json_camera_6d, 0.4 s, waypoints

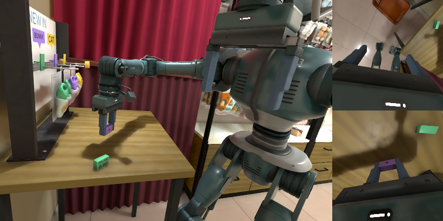R -202 64 586, -15 95 26, -23 22 -95, 41. L 116 -30 287, -14 95 26, -61 -29 74, 110. Base. Camera 304, 14 -95 -26
{"right": {"position": [-0.202, 0.064, 0.586], "rotation": [0.962, 0.203, -0.182, -0.226, 0.222, -0.948], "gripper": 0.041}, "left": {"position": [0.116, -0.030, 0.287], "rotation": [-0.779, 0.056, -0.624, -0.611, -0.294, 0.736], "gripper": 0.110}, "base": [0.000, 0.000, 0.000]}

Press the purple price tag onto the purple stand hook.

{"right": {"position": [-0.180, 0.016, 0.601], "rotation": [0.786, 0.279, -0.551, -0.598, 0.121, -0.792], "gripper": 0.031}, "left": {"position": [0.116, -0.030, 0.287], "rotation": [-0.779, 0.056, -0.624, -0.611, -0.294, 0.736], "gripper": 0.110}, "base": [0.000, 0.000, 0.000]}
